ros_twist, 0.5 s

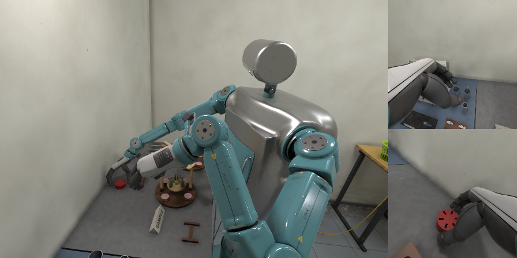R 569 -349 28, 1 41 -91, 100 -2 0, 69, tips 15 5 124, 21 88 126, 4 89 125. L 460 131 428, 11 -46 -88, -97 -24 0, 31, tips 15 -23 125, 22 -69 125, 4 -70 125. Base. Camera 498 553 784, -31 -84 -44, -95 31 7

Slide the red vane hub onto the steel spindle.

right_twist: {linear: {x: 0.000, y: 0.001, z: -0.009}, angular: {x: 0.00, y: 0.00, z: 0.00}}
right_gripper: {position: 0.061}
right_thumb: {thumb_x: 0.000, thumb_y: 0.013, thumb_z: 0.002}
right_index: {index_x: 0.000, index_y: -0.004, index_z: 0.000}
right_middle: {middle_x: 0.000, middle_y: -0.008, middle_z: 0.000}
left_twist: {linear: {x: 0.000, y: 0.000, z: 0.000}, angular: {x: 0.00, y: 0.00, z: 0.00}}
left_gripper: {position: 0.032}
left_thumb: {thumb_x: 0.000, thumb_y: 0.000, thumb_z: 0.000}
left_index: {index_x: 0.000, index_y: 0.000, index_z: 0.000}
left_middle: {middle_x: 0.000, middle_y: 0.000, middle_z: 0.000}
cmd_vel: {linear: {x: 0.000, y: 0.000}, angular: {z: 0.000}}
